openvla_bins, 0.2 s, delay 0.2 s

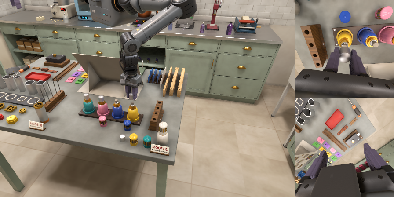R -856 -607 1269, 0 81 59, -69 -42 58, 94. L -82 -15 1014, 0 81 59, -88 -28 39, 28. Base. Camera 751, 0 -81 -59

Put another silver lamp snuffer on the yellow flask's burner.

128 128 128 128 128 128 255 129 133 132 128 128 128 66 128 128 128
